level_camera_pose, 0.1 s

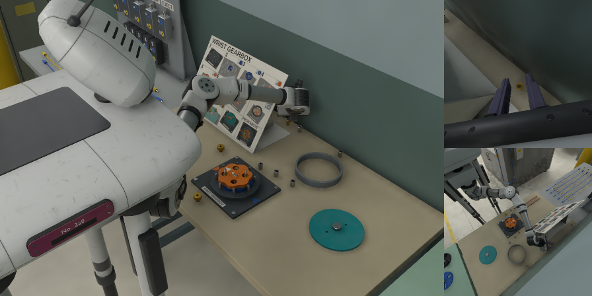R 239 948 1414, -1 72 69, 100 0 2, 26. Base. Camera 998, -1 62 79, 100 2 0
R560737604499572569600500502026 B500500500

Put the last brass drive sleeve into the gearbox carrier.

R560741604499572569600500502026
